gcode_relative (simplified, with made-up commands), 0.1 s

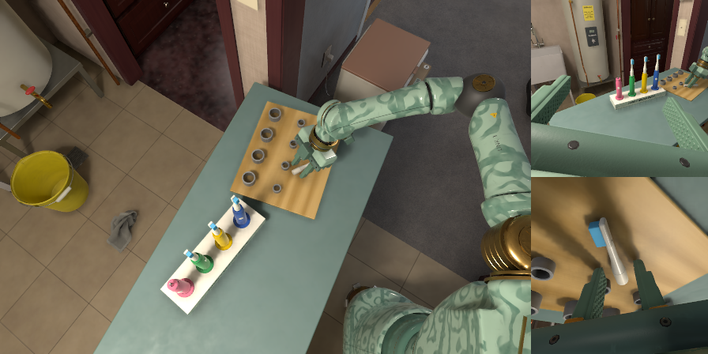R 460 -469 886, 33 24 -91, -59 81 0, 33. L 427 233 1208, 60 -79 -7, -78 -57 -28, 110. Base. Camera 487 -94 1781, 7 -35 -93, -99 -11 -3

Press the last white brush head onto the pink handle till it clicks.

G4 P0
